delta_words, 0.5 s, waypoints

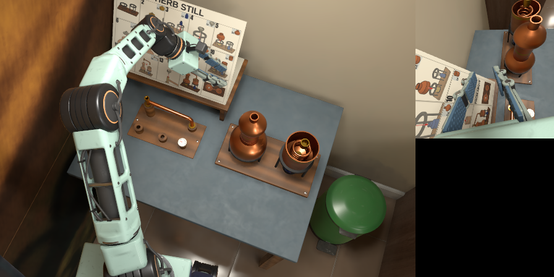R 36 1126 642, 66 75 0, -1 1 -100, 41. Base. Camera 1416, 0 93 36, 100 0 0

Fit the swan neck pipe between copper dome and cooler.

R left 161 down 109 near 12 cw 17 tipleft 1 open 1
